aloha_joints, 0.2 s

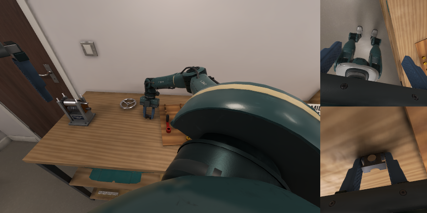R joints 66 59 -93 54 -66 74 58, 453 -464 17, -12 34 -93, -95 -33 0, 40. L joints 129 9 -90 88 -52 97 -98, 351 -32 445, 0 0 -100, 0 -100 0, 110. Torso joints 497. Base. Head -54 41. Camera 78 -68 573, 44 -61 -66, -81 -58 0
[2.246, 0.162, -1.572, 1.544, -0.905, 1.687, -1.719, 1.00, 1.157, 1.033, -1.618, 0.935, -1.158, 1.298, 1.009, 0.36, 0.497, 0.000, 0.000, 0.000, -0.947, 0.722]

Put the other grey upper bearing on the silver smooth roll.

[2.247, 0.163, -1.571, 1.546, -0.904, 1.687, -1.718, 1.00, 1.178, 1.059, -1.624, 0.989, -1.182, 1.292, 1.045, 0.26, 0.497, 0.000, 0.000, 0.000, -0.946, 0.721]
